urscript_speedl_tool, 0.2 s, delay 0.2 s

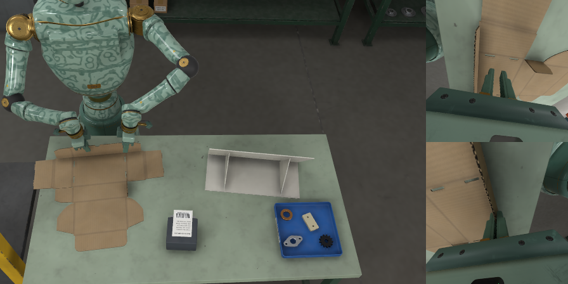R -440 1639 1099, 21 98 3, -16 0 99, 3. L -267 1594 1078, -19 97 -16, 14 -14 -98, 14. Base. Camera 1699, 6 81 58, 100 -7 0

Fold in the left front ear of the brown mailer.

speedl(in_tool([0.000, 0.000, 0.000, 0.00, 0.00, 0.00]), a=5) # right
rq_move(254) # right
speedl(in_tool([0.068, -0.137, 0.091, 0.24, 0.31, -0.04]), a=5) # left
rq_move(223) # left
set_base([0.000, 0.000, 0.00])
